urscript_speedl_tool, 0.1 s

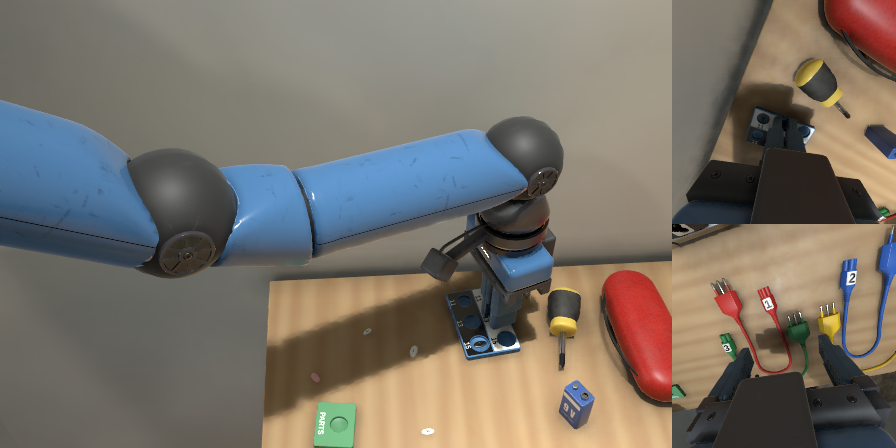R 42 672 132, 0 100 0, -5 0 -100, 94. L 139 718 552, 0 100 0, 35 0 -94, 8. Camera 737, -4 72 69, 100 6 0

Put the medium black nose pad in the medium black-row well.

speedl(in_tool([0.000, 0.000, 0.000, 0.00, 0.00, 0.00]), a=5) # right
rq_move(0) # right
speedl(in_tool([0.000, 0.000, 0.000, 0.00, 0.00, 0.00]), a=5) # left
rq_move(255) # left
